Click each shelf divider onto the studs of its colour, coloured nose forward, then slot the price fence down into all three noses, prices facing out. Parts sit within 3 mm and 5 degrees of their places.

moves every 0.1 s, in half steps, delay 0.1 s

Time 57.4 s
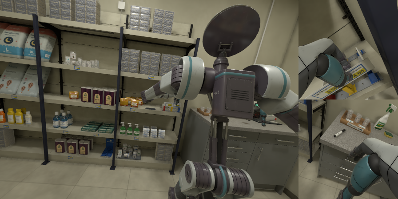C511 R732558470485599496505505600119t521486652i530630654m506630655e732563351 L594567599499599513504513401000t522449652i530433654m509433654e499539508

hold
hold
Lm495519489
L500500502500500502500
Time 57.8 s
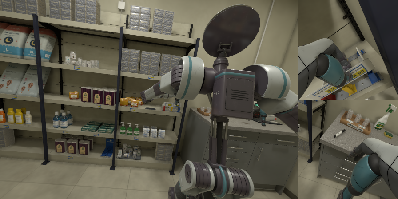C511 R732558470485599496505505600119t521486652i530630654m506630655e732563351 L594567599500599513504513401000t522450652i530434654m512433654e498539507

L500502502498498510500
L502504502500498512500
L504508503500498508500
L502510500
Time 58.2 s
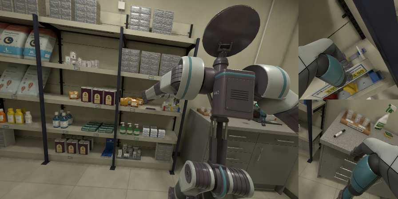C511 R732558470485599496505505600119t521486652i530630654m506630655e732563351 L594568600494599512505513401000t521449652i530433654m505433654e500538509

L500510500
L498510500
L500512500
L500516500
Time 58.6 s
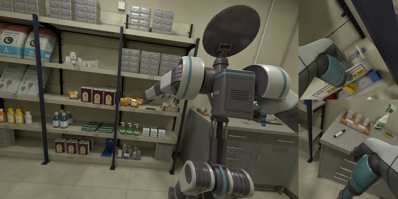C511 R732558470485599496505505600119t521486652i530630654m506630655e732563351 L594570600493599513505513401000t521449652i530433654m505433654e501539509

L500520500
L500524500
L500502502
Lt509452471i499531482m502517490
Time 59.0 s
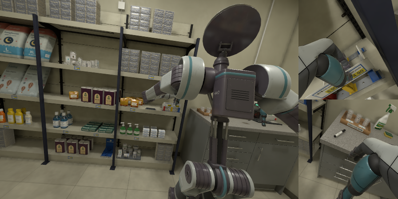C511 R732558470485599496505505600119t521486652i530630654m506630655e732563351 L594570599494599513505514401000t521449652i530433654m505433654e501540508

hold
hold
hold
hold
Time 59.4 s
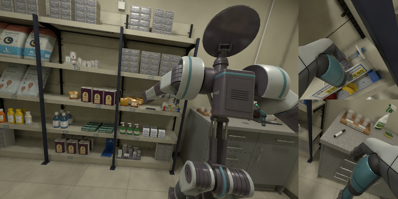C511 R732558470485599496505505600119t521486652i530630654m506630655e732563351 L594570600494599512505513401000t521450652i529434654m502433654e501540509

L500496500
L498490498
hold
hold
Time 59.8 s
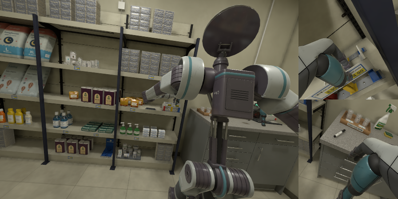C511 R732558470485599496505505600119t521486652i530630654m506630655e732563351 L594569599493599512505513401000t521449652i529433654m502434654e501539509

L500498500498500502500
hold
L502500500500500500500
hold
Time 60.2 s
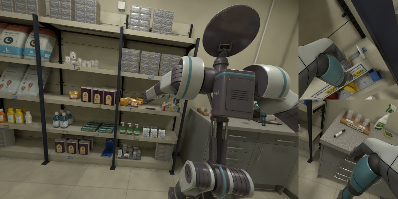C511 R732558470485599496505505600119t521486652i530630654m506630655e732563351 L594568599493599511505512401000t521449652i529433654m502434654e501539509

hold
L500500500500504498500t508452471i499532482
L500502500498508498500
L500506500
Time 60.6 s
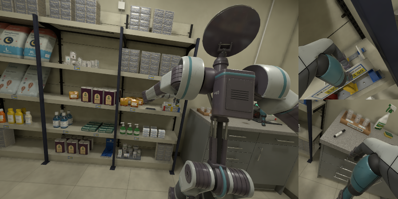C511 R732558470485599496505505600119t521486652i530630654m506630655e732563351 L594568599494599512503512401000t521449652i529433654m502434654e501539509

L500510500
L502514500
L502512500
L500512500
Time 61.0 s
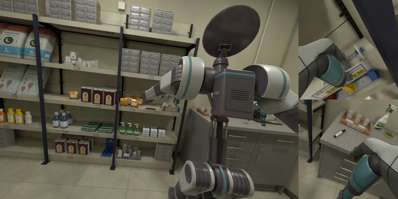C511 R732558470485599496505505600119t521486652i530630654m506630655e732563351 L594570599494599511502511401000t521449652i530433654m502433654e500540508

L498512500
L498514500
L500512500
L500512500t507452471m505518490
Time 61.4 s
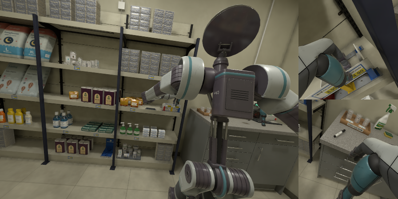C511 R732558470485599496505505600119t521486652i530630654m506630655e732563351 L594573599494599511502511401000t521449652i530433654m502433654e500541507

L502510500
L500512500
L500512500
L500512500e496498497
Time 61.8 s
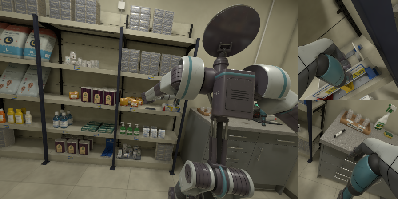C511 R732558470485599496505505600119t521486652i530630654m506630655e732563351 L594575599494599511502511401000t521449652i530433654m505433654e500542507

L500512500
L500512502
L500516500500502500500t506452471m502517490
L500512500
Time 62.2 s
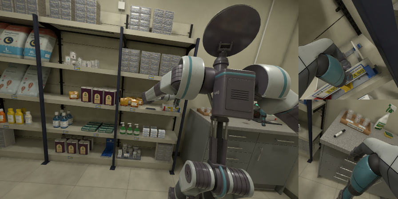C511 R732558470485599496505505600119t521486652i530630654m506630655e732563351 L594578599494599511502511401000t521449652i530433654m505433654e500542506

L500512500
L500512500
L500512500
hold
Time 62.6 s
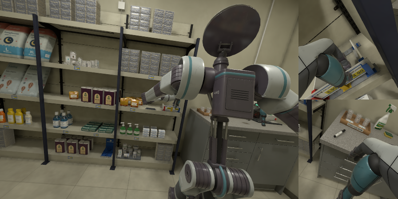C511 R732558470485599496505505600119t521486652i530630654m506630655e732563351 L594580599494599512501512401000t521449652i530433654m502434654e500544506

hold
L500508502m505518490
hold
Lt504462480i499525487m504515492
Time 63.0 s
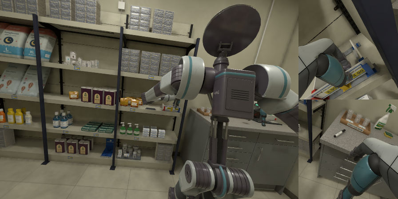C511 R732558470485599496505505600119t521486652i530630654m506630655e732563351 L594580599495599512501512401000t521449652i530433654m504433654e500544506

L502504502t500486495i500509496m500505497
L502502502t499500500i499500500m498500500
Lt499501500i500499500m498500500
L500502500m499499500
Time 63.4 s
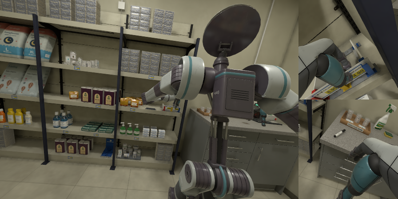C511 R732558470485599496505505600119t521486652i530630654m506630655e732563351 L594580599494599511501512401000t521451653i530432654m504432654e500544506

L500502500t500500499i500499499m499499499
Lt500502499i500497499m498497499
Lt501507500i500493500m499492500
L500496500t501512501i500489501m501490501
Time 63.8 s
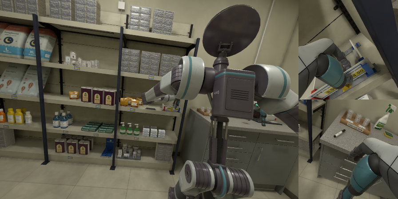C511 R732558470485599496505505600119t521486652i530630654m506630655e732563351 L594580599494599511501511401003t520453652i530430653m502430653e500544506

L500480502t501513501i500488501m501489501
L500462500m502492501
L501448486502500498500t500504500i500496500m503496500
L502448466i500499500e485482503
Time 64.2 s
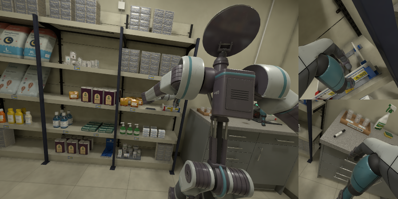C511 R732558470485599496505505600119t521486652i530630654m506630655e732563351 L594575599495599512501512401028t521466653i530417654m503418655e500542506

L504462436500500500500i500501500e478490496
L505476411e476500489
L506488403498502502500e477510483
L505490409e480508486
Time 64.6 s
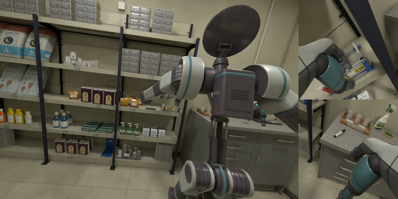C511 R732558470485599496505505600119t521486652i530630654m506630655e732563351 L595568585495599513501513401029t521467653i530418654m506418654e496541505

L504492423e486506489
L505496440
L502498466
hold
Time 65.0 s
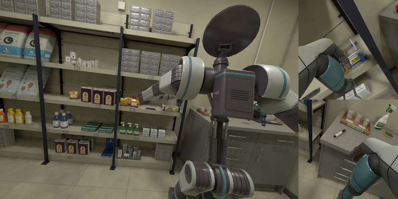C511 R732558470485599496505505600119t521486652i530630654m506630655e732563351 L596566570495599513500513401029t521467653i530418654m506418654e492543503

hold
L502500502498500500500
hold
hold
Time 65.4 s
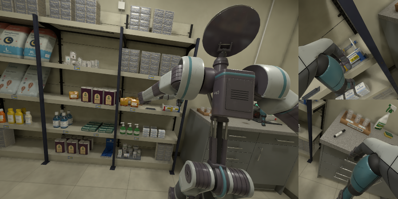C511 R732558470485599496505505600119t521486652i530630654m506630655e732563351 L596566570495599512500512401029t521467653i530418654m506418654e492543503

hold
hold
hold
hold
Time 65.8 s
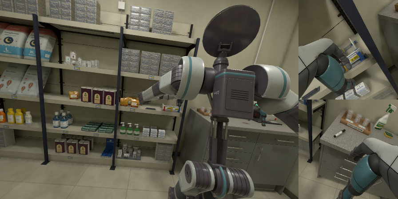C511 R732558470485599496505505600119t521486652i530630654m506630655e732563351 L596566570495599512500512401029t521467653i530418654m506418654e492543503

hold
hold
hold
hold
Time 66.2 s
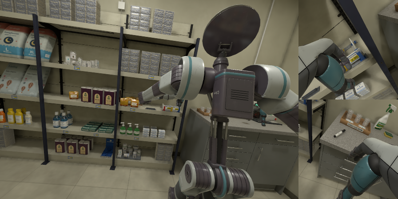C511 R732558470485599496505505600119t521486652i530630654m506630655e732563351 L596566570495599512500512401029t521467653i530418654m506418654e492543503

done
